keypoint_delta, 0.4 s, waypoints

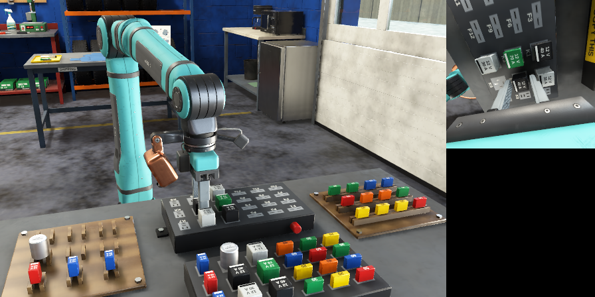R -46 404 750, 0 100 0, 30 0 -95, 38. Camera 460, 0 36 93, 100 0 0

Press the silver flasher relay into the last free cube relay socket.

R492474496499499500499500500
